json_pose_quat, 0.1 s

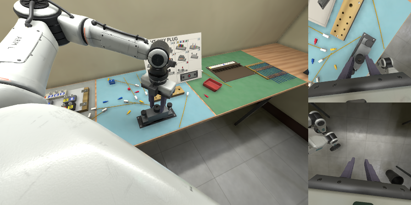R 360 -421 146, 0 0 -100, 74 -67 0, 38. L 404 188 86, 0 0 -100, -1 -100 0, 44. Base. Head 31 50. Camera 136 40 485, 55 34 -76, 52 -85 0
{"right": {"position": [0.360, -0.421, 0.146], "rotation": [0.001, 0.913, 0.408, 0.000], "gripper": 0.038}, "left": {"position": [0.404, 0.188, 0.086], "rotation": [0.002, -1.000, 0.003, -0.001], "gripper": 0.044}, "base": [0.000, 0.000, 0.000], "head": [0.549, 0.870]}

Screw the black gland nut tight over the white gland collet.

{"right": {"position": [0.360, -0.421, 0.147]}, "left": {"position": [0.404, 0.188, 0.087], "rotation": [0.000, -0.976, -0.219, -0.001]}, "head": [0.547, 0.870]}
